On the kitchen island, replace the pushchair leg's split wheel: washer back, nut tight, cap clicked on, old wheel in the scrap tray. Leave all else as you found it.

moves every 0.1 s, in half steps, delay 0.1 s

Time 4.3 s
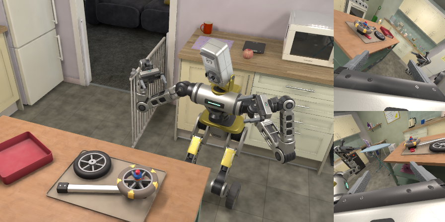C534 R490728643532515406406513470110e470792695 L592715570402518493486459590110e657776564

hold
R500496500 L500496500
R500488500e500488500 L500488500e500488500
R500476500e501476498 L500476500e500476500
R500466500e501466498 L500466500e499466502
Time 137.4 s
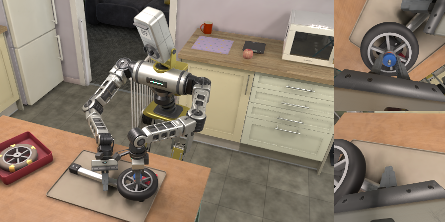C534 R441771492509570429401499487000e411738598 L475754494499600500500500600033e535706535

L500502500500596500500
L500502500500604500500
L500500500500496500500
hold
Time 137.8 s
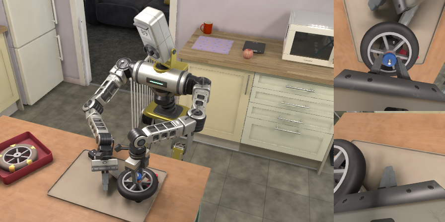C534 R441771492509570429401499487000e411738598 L475754494499600500551500586034e535706535

hold
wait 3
L500500500500502500500
L500500500500510500500
L500500500500520500500
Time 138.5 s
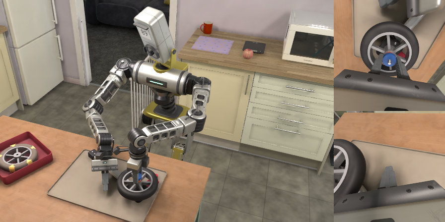C534 R441771492509570429401499487000e411738598 L475754494499600500532500595034e535706535

L500500500500526500500
L500500500500530500500
L499500502500532500500
L499500502500530500500
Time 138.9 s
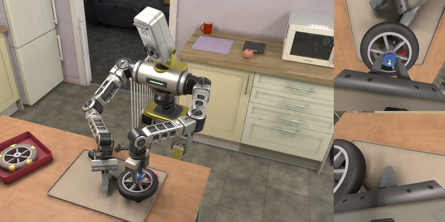C534 R441771492509570429401499487000e411738598 L475754494499600500553500585034e535706535

L499500502500526500500
L500500500500522500500
hold
L500500500500506500500
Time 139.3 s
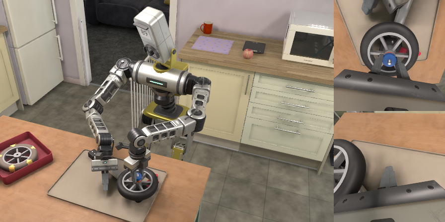C534 R441771492509570429401499487000e411738598 L475754494499600500563500577033e534706535

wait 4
L501498503
hold
hold
hold
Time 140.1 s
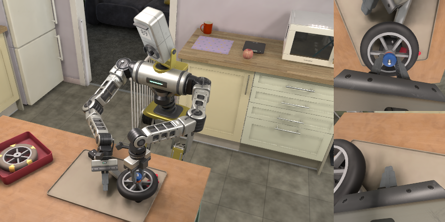C534 R441771492509570429401499487000e411738598 L475754494499600500564500577033e535706535

R494484501
R487470506500502500500
R484466531504508501500
R485472562508514498500
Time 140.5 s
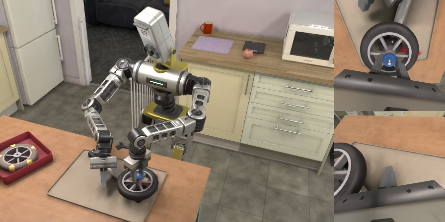C534 R439766494507571430401499489000e408737600 L475754494499600500564500577033e535706535

R490484587511522498500
R497496602513526499500
R515500604513530499500
R530504599510532499500
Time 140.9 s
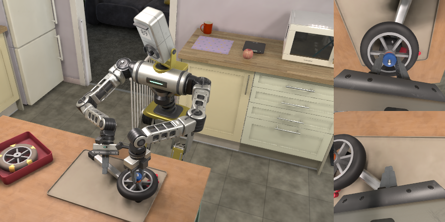C534 R439764515495576435400500507000e401740607 L475754494499600500564500577033e535706535

R549504588506534499500
R558508575503532499500e525514488
R546522550502522501500e517500485
R526536527502512501500e504494491
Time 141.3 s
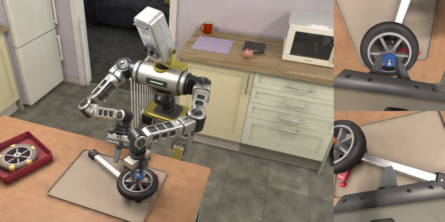C534 R449765530483577439404500527000e403743607 L475754494499600500564500577033e535706535

R509546511e497494498
R498546499e494500506
R484528487500498500500
R476510479500494500500
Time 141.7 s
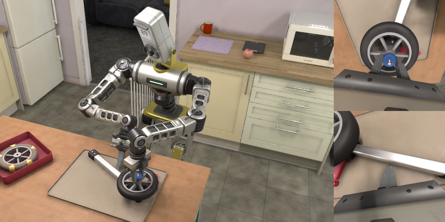C534 R450775531481578440405500530000e403742606 L475754494499600500564500577033e535706535

R470500473500490500500
R467500471500488500500
R466500468500488500500
R466500465498486499500
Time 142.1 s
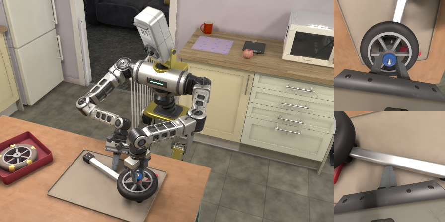C534 R444775525487578439402500521000e399740609 L475754494499600500562501578034e535706535

R467500463497486501500
R468500464499486502500
R474500463499486502500
R474500463499486502500
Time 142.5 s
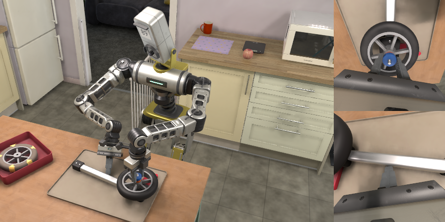C534 R438775518494578438401500510000e397738609 L475754494499600500563500577034e535706535

R477500463499486502500
R478500461500486500500
R481500461500486500500
R483500460499488502500
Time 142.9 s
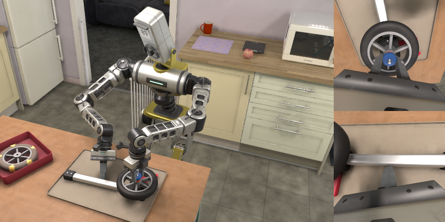C534 R434775511500578438400501501000e398736608 L475754494499600500563500577033e535706535

R487496458497486501500
R490496457497486501500 L499500504
R492496461497488501500
R493496467497490501500
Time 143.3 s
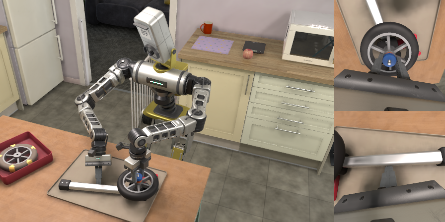C534 R431775503506578438400500491000e400734604 L476754494499600500562500578034e535706535

R498496477498492499500
hold
hold
hold
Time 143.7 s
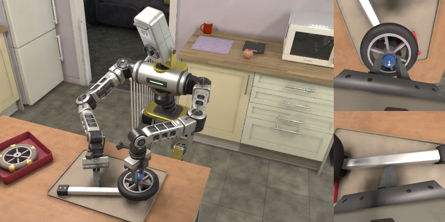C534 R430775500508578438401500487000e402733602 L476754494499600500563500578034e535706535

L500500500500500500500
hold
hold
hold
L500500500500500500514
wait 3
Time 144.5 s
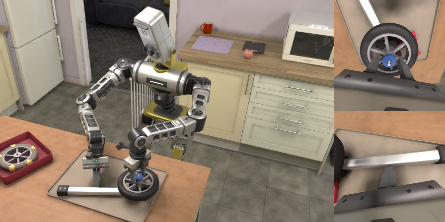C534 R430775500509578438401500487000e402733602 L476754494499600500563500578048e535706535

R501498503 L500494500500502500500
R501488510 L499478502500506500500
R505474511 L498464503
R522456493 L499460502
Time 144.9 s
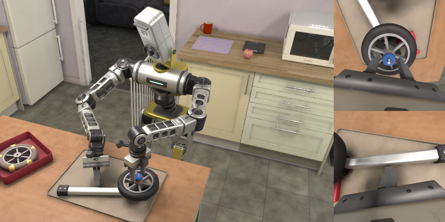C534 R431773501509578438401500487000e401733603 L476750494499600500565500576048e535705535

R538454472 L500468500500492500500
R551474460 L501484498500474500500
R547498462500502500500 L500498500500452500500
R528516476 L500500500500434500500
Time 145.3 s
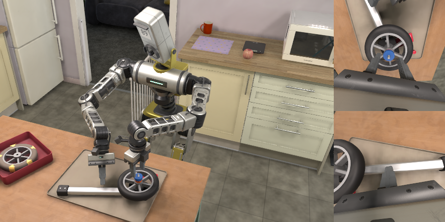C534 R440766494508578438401500487000e409728595 L475745494499600500549501587048e534702536

R511524491 L500500500500428500500
R502528497 L500500500500438500500
R501522498 L500494500500456500500
R499520502 L501480498500478500500
